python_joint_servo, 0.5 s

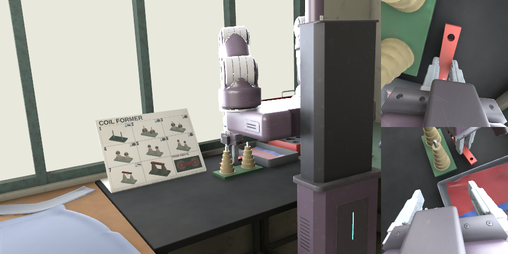R joints 26 51 4 128 -106 -42 -4, 339 -165 148, 6 68 -73, 99 -11 -2, 93. L joints -26 48 43 65 0 23 132, 437 2 32, 1 0 -100, 97 26 1, 23. Torso joints 781. Base. Camera -832 747 460, 90 -39 -18, -41 -91 -7
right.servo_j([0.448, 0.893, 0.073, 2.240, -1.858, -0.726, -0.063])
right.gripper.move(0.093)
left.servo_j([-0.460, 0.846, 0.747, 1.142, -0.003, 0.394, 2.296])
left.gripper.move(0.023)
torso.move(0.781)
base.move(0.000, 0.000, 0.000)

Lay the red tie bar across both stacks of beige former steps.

right.servo_j([0.448, 0.893, 0.074, 2.240, -1.857, -0.726, -0.065])
left.servo_j([-0.455, 0.614, 0.739, 1.292, 0.011, 0.481, 2.248])
left.gripper.move(0.000)
